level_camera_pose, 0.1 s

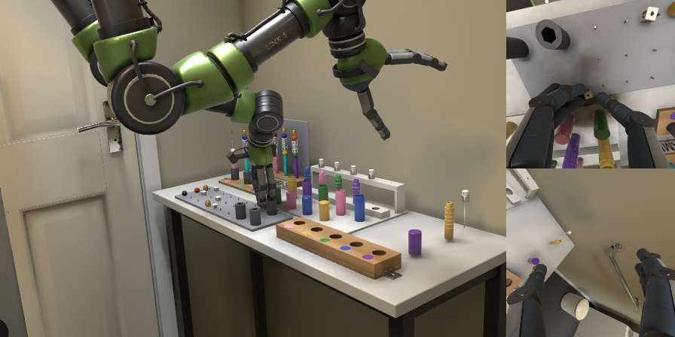R 267 116 926, 77 58 26, 61 -79 -5, 126, tips 0 -75 146, 12 74 147, -12 74 147. L -4 381 1253, -1 100 0, -34 0 94, 16, tips 0 17 146, 12 -16 147, -12 -16 146. Base. Camera 416, -2 24 97, 100 7 0
R567529482577558526561421495126t500500500i500500500m500500500 L499595563499600500466500594016t500500500i500500500m500500500 B500500500

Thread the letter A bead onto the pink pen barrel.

L499598563500600500466500594016
